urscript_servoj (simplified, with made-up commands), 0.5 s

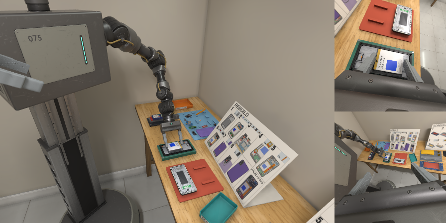R joints 81 60 -34 140 -65 30 -69, 368 -168 590, 10 81 -57, 99 -14 -3, 110. L joints -21 61 -33 106 -3 -9 -139, 337 376 51, 59 -38 -72, -54 -84 0, 75. Torso joints 916. Base. Camera 805 -266 719, -54 67 -51, 77 64 2
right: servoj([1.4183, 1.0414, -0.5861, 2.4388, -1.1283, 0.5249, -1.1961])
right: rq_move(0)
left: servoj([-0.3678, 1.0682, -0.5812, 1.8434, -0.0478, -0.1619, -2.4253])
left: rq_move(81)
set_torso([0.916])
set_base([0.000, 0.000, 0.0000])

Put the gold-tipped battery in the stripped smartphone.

left: servoj([-0.3555, 1.0485, -0.5892, 1.8097, -0.0519, -0.1434, -2.4371])
left: rq_move(46)
set_base([0.000, 0.000, 0.0006])
